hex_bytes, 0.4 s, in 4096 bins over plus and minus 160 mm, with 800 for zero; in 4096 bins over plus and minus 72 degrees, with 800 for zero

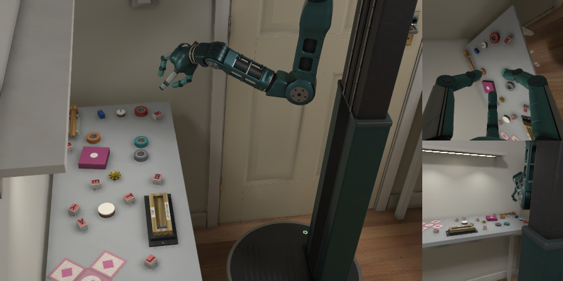R -114 1042 1613, -54 82 19, 52 50 -69, 47, tips 0 -32 152, 27 16 152, -28 16 152. Base. Camera 1258, 2 62 78, 100 -3 0

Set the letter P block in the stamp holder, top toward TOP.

800800800800800800AD6800800800800800800800800800DAE829860
